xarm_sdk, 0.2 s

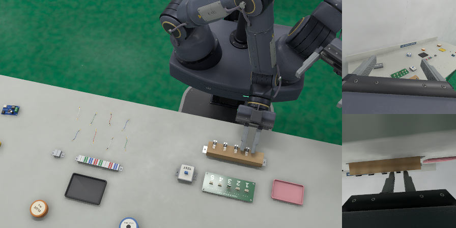R 397 84 44, 92 -3 -39, 4 100 0, 21. L 324 205 319, 82 -55 -16, -56 -83 -4, 110. Camera 876 -5 1102, -45 -14 -88, -24 97 -3
right.set_servo_cartesian([397.0, 83.6, 43.9, 179.8, 67.2, 177.7])
right.set_gripper_position(164)
left.set_servo_cartesian([323.8, 205.0, 319.3, -166.6, -80.5, -47.1])
left.set_gripper_position(850)

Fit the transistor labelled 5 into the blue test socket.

right.set_servo_cartesian([397.2, 83.5, 43.5, 179.5, 67.0, 177.5])
right.set_gripper_position(2)
left.set_servo_cartesian([323.8, 205.0, 319.4, -166.3, -80.5, -47.4])
